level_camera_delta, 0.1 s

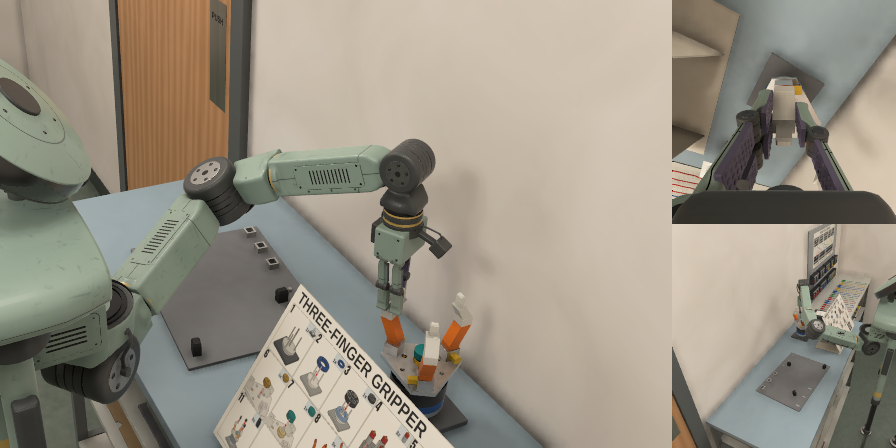R 169 794 1081, 4 100 -3, 54 0 84, 21. Base. Camera 1014, 5 52 85, 100 -9 0

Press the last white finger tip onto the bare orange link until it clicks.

R500499501500500501489 B500500500
